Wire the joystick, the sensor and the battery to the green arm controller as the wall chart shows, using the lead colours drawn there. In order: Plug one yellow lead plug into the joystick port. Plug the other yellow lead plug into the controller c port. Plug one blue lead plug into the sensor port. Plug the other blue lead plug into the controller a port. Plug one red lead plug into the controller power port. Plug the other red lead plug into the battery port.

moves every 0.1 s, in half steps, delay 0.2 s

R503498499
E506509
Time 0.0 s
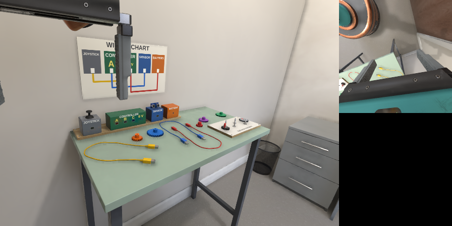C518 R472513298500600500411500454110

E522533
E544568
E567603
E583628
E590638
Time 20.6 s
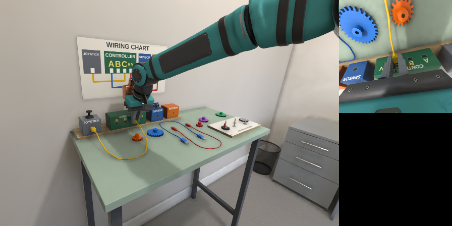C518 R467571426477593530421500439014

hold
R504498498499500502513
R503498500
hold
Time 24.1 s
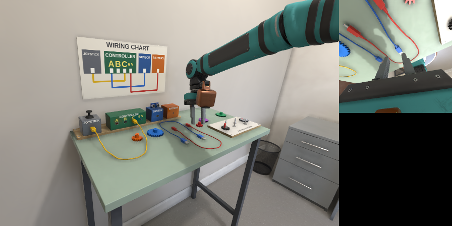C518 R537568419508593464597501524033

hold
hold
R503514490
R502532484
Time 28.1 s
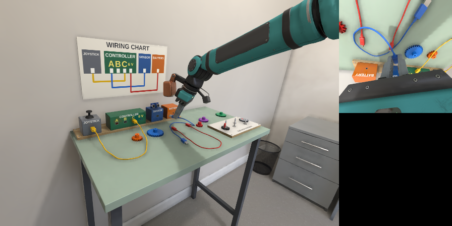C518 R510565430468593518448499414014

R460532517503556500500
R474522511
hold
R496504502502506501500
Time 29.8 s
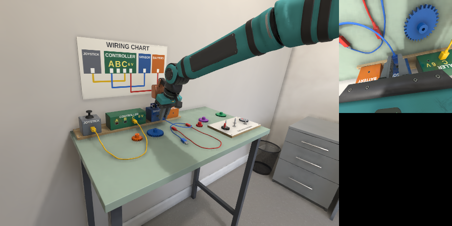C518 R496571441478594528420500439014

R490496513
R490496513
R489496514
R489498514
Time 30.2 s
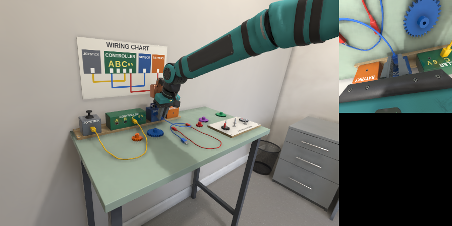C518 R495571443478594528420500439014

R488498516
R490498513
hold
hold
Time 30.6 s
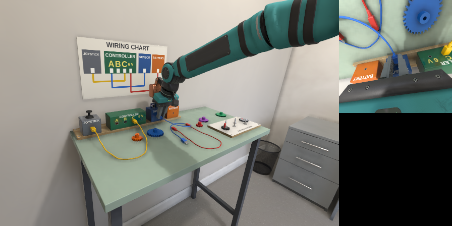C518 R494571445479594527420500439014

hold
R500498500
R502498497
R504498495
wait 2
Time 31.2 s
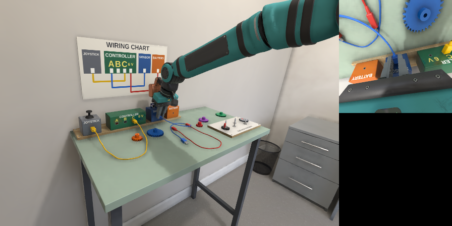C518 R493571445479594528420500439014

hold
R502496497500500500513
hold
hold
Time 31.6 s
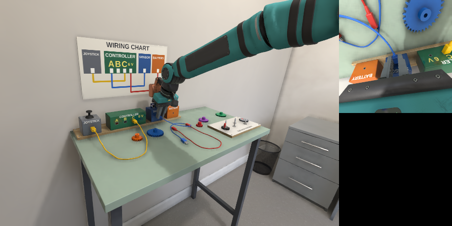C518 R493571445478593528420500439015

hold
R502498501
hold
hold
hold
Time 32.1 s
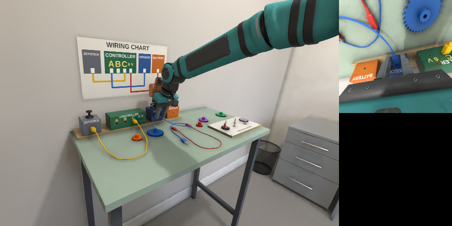C518 R493571445478593528420500439027

hold
R508482489
R516466479500496500500
R526452462500472500500
R535448451500442500500
R540456447500414500500
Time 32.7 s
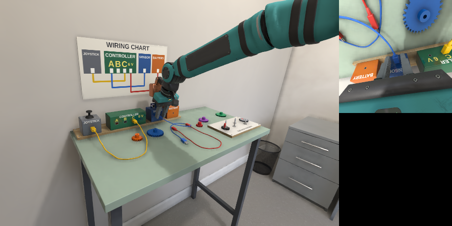C518 R494569444478593528421500439027

R541466445500396500500
R537478445500386500500
R536484446501378502500
R533490447499372503500
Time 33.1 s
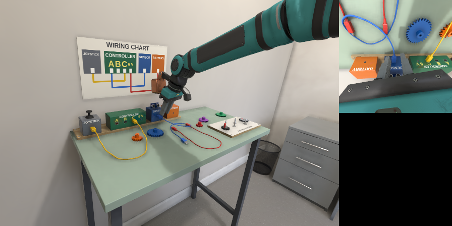C518 R500563436469594517452500412027

R534494449499370502500
R533496450498370502500
R533498450498370502500
R534498450498370502500
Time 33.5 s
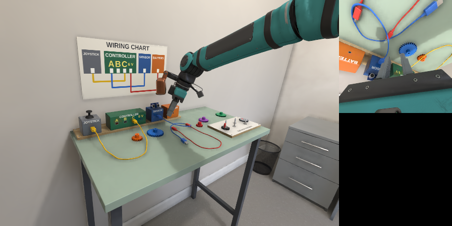C518 R505561429465593496514501401027

R533500451497368501500
R533500450497368501500
R532504448497368500500
R534510447497370497500
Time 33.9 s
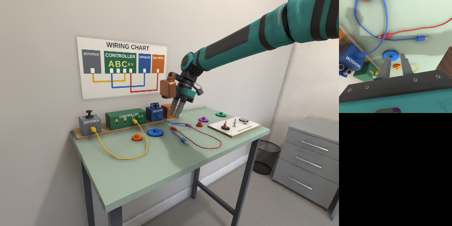C518 R509561422474593475572501431027

R536514446498370497500
R534522447497378497500
R534528451498386498500
R527530460498412498500
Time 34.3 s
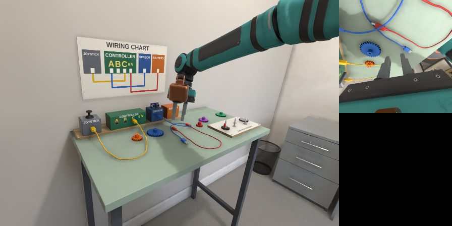C518 R514563414496593464600501490027

R522530467498438498500
R516522477499464498500
hold
hold
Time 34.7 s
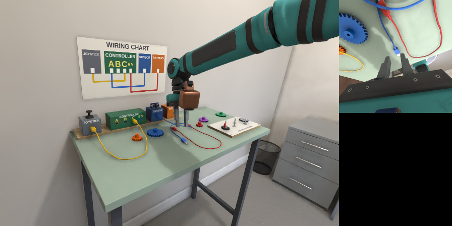C518 R518568408512593465594501535027

hold
hold
R503516493
R505532485
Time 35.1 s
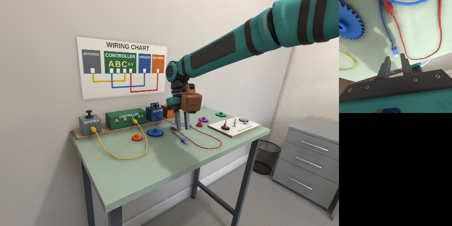C518 R519569407515593465592500540027

R506548481
R507550484502498501500
R506544487
R503532493502498501497
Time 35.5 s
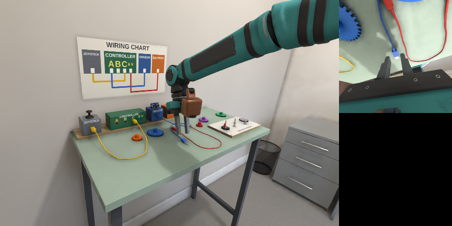C518 R519575405515593465592500540027

R502520495500500500500
hold
R503504499
hold
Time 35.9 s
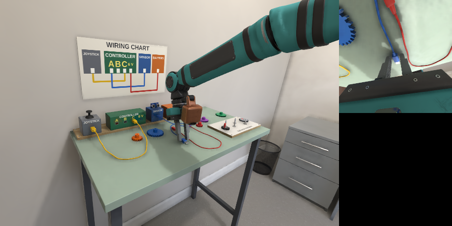C518 R520579404515593466591500541024

R503500499500500500476
hold
hold
hold
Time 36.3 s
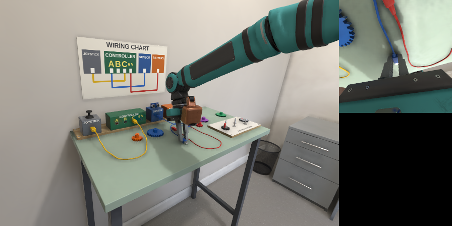C518 R520580404515593466591500541014

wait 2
R501480498
R501458498500502500500
R501422498500518500500
R503392499500536500500
R503372499500562500500
R500366500499580502500
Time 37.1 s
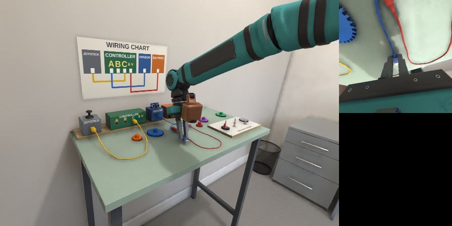C518 R520573404514593465593500537014

R488370499499594502500
R472380497500604502500
R444404495500608502500
R421428495500610500500
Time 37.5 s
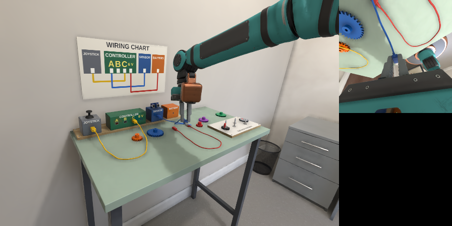C518 R519555404499593463600500498014

R403458496498612502500
R393476496499614503500
R389488493499614503500
R390494494501616502500
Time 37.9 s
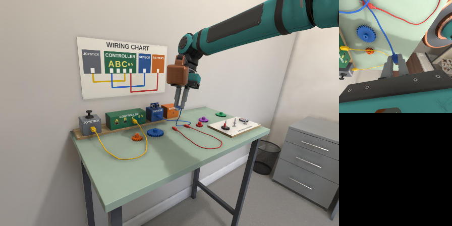C518 R508544404480593469584499445014

R388496492501616501500
R389498494502616501500
R386502494503614504500
R386508494503614503500
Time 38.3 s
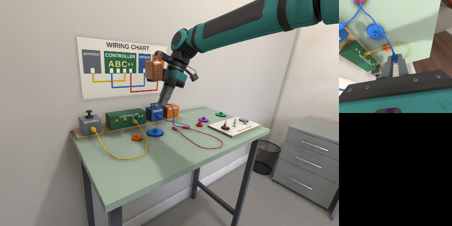C518 R492543403467593485539499408014

R390524493503612505500
R396544493502610504500
R412572492502608502500
R430596494502604501500
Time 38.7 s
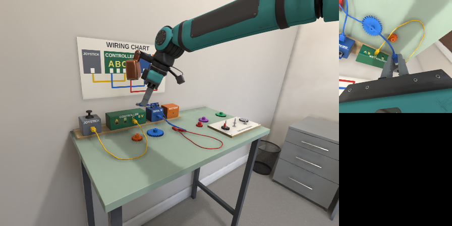C518 R475545403464593506481499402014

R446608495503594501500
R459608497504580502500
R469594496501556502500
R480572497501534501500
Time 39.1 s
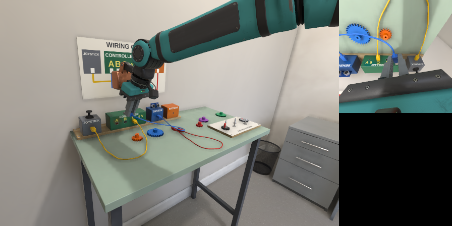C518 R464559402472593524434500425014

R490544496
hold
hold
hold
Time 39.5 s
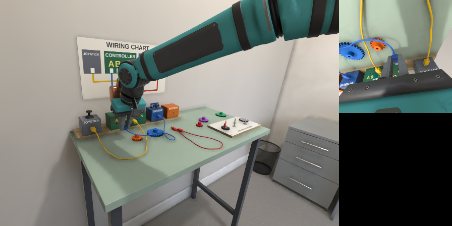C518 R461570402477593530421500439014

hold
hold
R491500516
R480502533
R471502548498500499500
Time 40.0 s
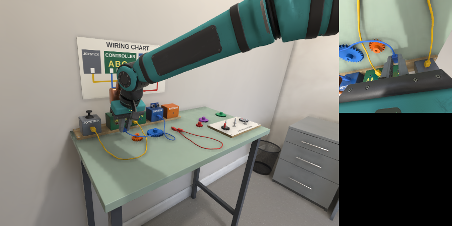C518 R461570402477593530421500439014

R468504551
R473500542
R481498531
R487496520
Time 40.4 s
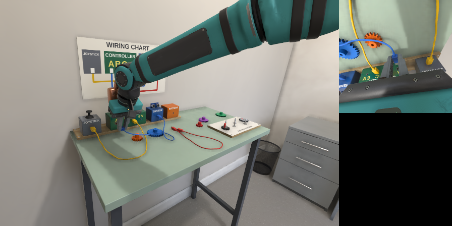C518 R456571408478593529421500439014

R491496516
R490498513
R490498513
R490496513
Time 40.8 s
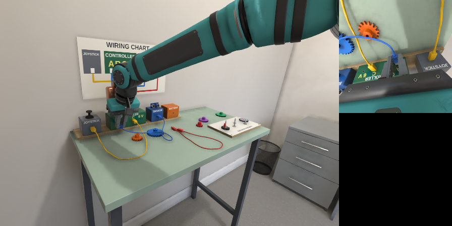C518 R454571411478593529421500439014

R491496516
R488496516
R488498516502500501500
R490498513
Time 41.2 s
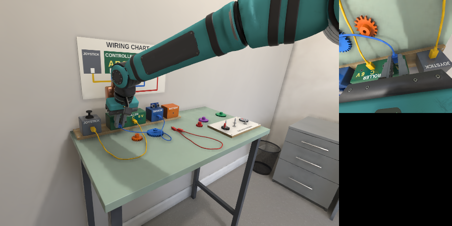C518 R453571413478593529421500439014

R492498511
hold
hold
R500498500
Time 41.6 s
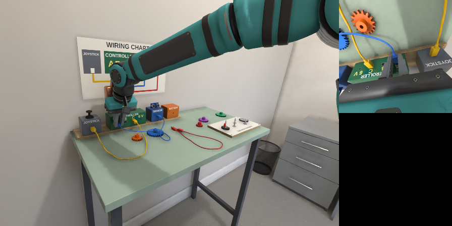C518 R452571415478593529420500439014

R504498495
hold
hold
R505496496
hold
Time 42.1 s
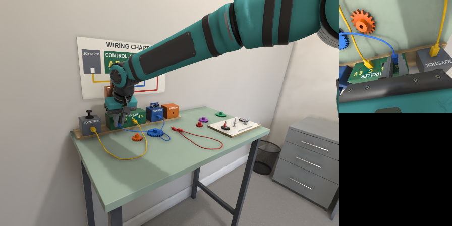C518 R452571415478593530420500439014

hold
R504496498500500500513
hold
hold
hold
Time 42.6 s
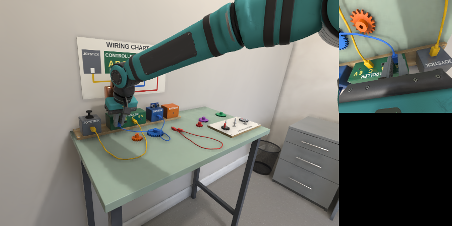C518 R452571415477593530421500439027

hold
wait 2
R509482492500500500497
R521464486
R555444484500502500494
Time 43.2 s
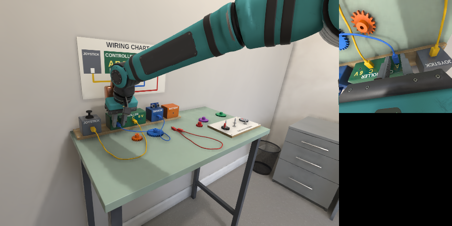C518 R452571414477593530421500439027

R592436492
R627448512500504500500
R649466532500504500500
R658482549500506500500
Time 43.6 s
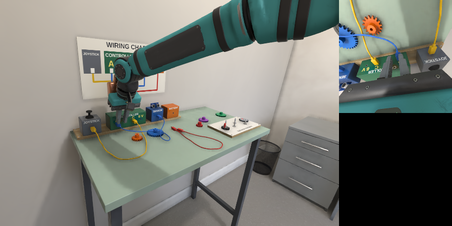C518 R459564413478593530420500440018

R663492556500506500500
R666496557500508500500
R666502558
R656510554500506500500
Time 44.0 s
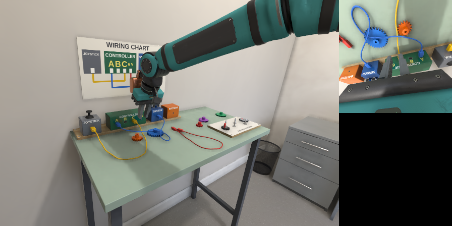C518 R482561420478593530419500442018

R639520548
R608526537501504498500
R577526526
R545520516
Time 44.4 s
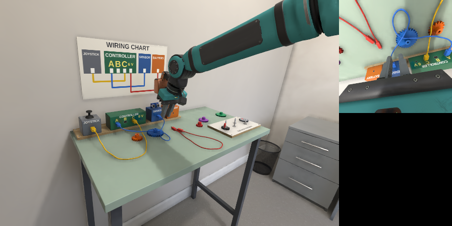C518 R505563427478593531417499444018

hold
R511504502
hold
hold
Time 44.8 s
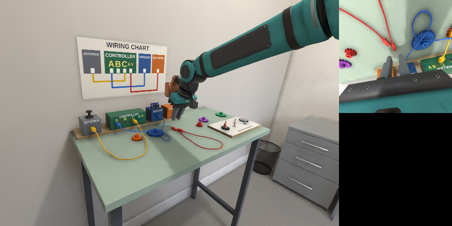C518 R512566430479593531417500445018

hold
R496508502500498500500
R492522509500494500500
R487538516
R485548519
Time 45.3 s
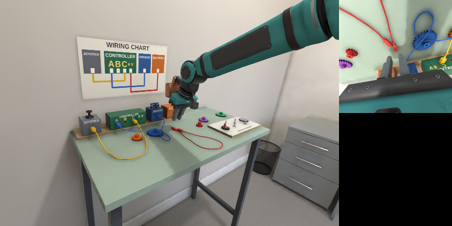C518 R512567430479593531417500445018

R489550516
R492548511
R497538505
R500528500
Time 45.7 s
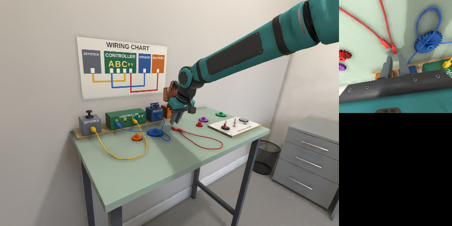C518 R510574433479593531418500443018

R505518493
R507510490
R509504487
R509500487
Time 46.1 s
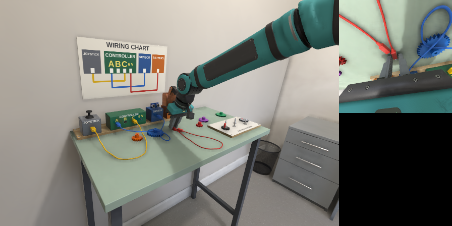C518 R510579433479593531418500443018

R508500489
hold
hold
R501498498500500500482
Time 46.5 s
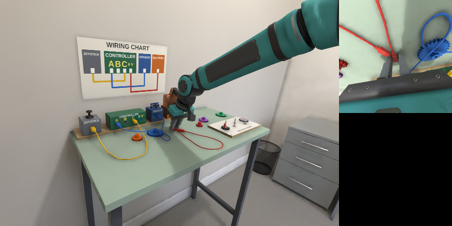C518 R511580432479593531418500443018

hold
hold
hold
R503496500
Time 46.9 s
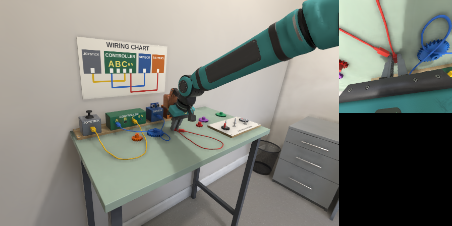C518 R511580431479593531418500443011

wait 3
R501478498
R498454496
R482416490
R462392481500498500500
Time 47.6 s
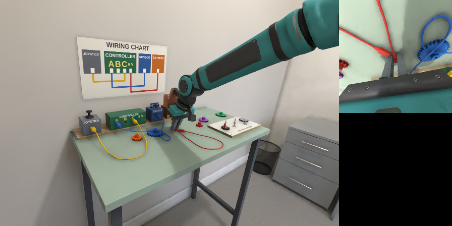C518 R511579432479593531418500443011

R423406463500496500500
R390438448500494500500
R374486440500494500500
R377522441499494502500
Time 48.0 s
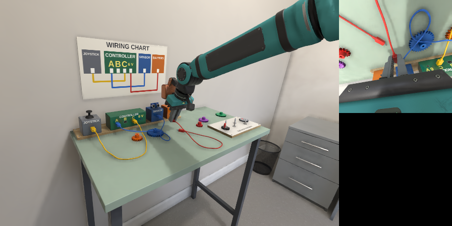C518 R505565429479593531419500442011

R403538454
R431540466
R460528480
hold
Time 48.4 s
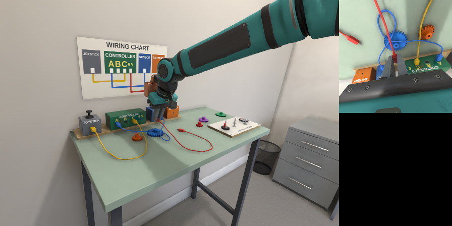C518 R487567421478593530420500440011

hold
hold
hold
R490500517
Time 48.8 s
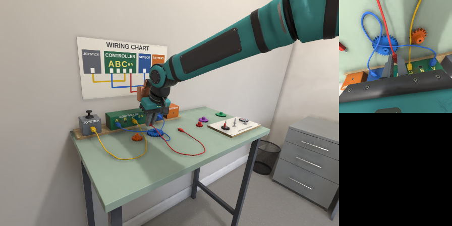C518 R483570419477593529420500440011

R479502534
R468502549
R464504553
R469500544
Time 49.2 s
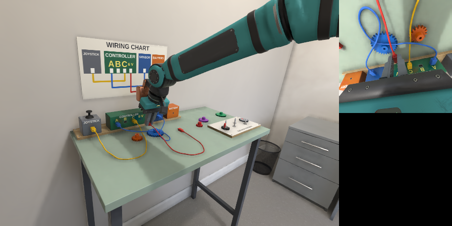C518 R481571423477593529420500440011

R476498535
R483498522
R488496516
R489496514
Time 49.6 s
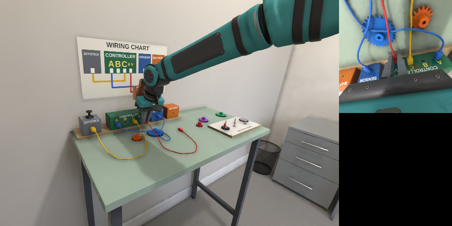C518 R477571429477593529420500440011

R490498513
R492498514
R490498513
R490498513
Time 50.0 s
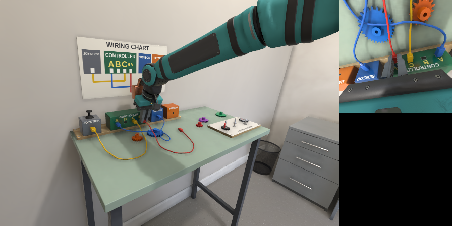C518 R475571431478593529420500440011

R490498513
R492498511
hold
hold
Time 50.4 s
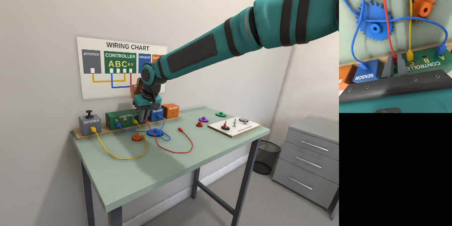C518 R474571432478593529420500440011

R500498500
R504498495
hold
hold
hold
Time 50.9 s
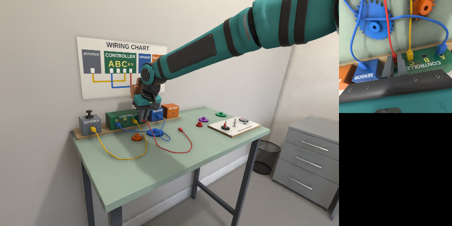C518 R474571432477593529420500440011

R502498497500500500513
hold
hold
hold
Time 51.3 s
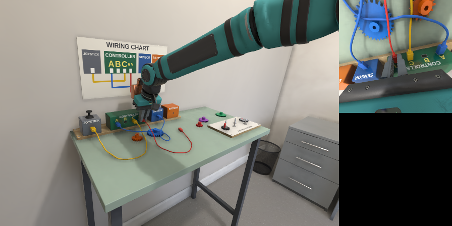C518 R474571432477593530420500440024

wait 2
R508482493
R519466484
R548446476500504500500
R580436470500508500500
